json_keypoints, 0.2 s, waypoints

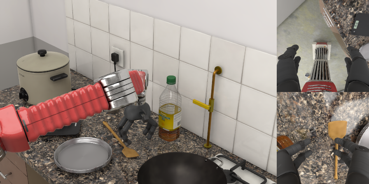R 474 -657 36, 0 0 -100, -29 96 0, 61, tips 18 -38 140, 18 38 141, -18 38 141, -18 -38 141. L 544 -19 292, 0 0 -100, 0 -100 0, 126, tips 18 74 147, 18 -74 147, -18 -74 147, -18 74 147. Camera -830 -512 882, 89 -10 -45, -11 -99 0
{"right": {"points": [473.9, -657.2, 156.3, 485.6, -695.9, 36.4, 462.6, -618.7, 36.3], "thumb": [18.4, -38.4, 140.3], "index": [18.4, 38.1, 140.6], "middle": [-18.4, 38.1, 140.6], "ring": [-18.4, -38.4, 140.6]}, "left": {"points": [543.7, -19.0, 412.2, 543.7, -92.2, 292.2, 543.6, 53.9, 292.1], "thumb": [18.4, 74.0, 146.6], "index": [18.4, -74.0, 146.6], "middle": [-18.4, -74.0, 146.6], "ring": [-18.4, 74.1, 146.5]}}

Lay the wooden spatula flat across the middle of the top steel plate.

{"right": {"points": [483.6, -644.6, 149.0, 492.4, -675.3, 29.1, 475.2, -614.1, 29.0], "thumb": [18.4, -28.9, 130.3], "index": [18.4, 28.1, 130.5], "middle": [-18.4, 28.1, 130.5], "ring": [-18.4, -28.4, 130.6]}, "left": {"points": [543.5, -19.0, 412.3, 543.6, -92.1, 292.3, 543.5, 54.0, 292.3]}}
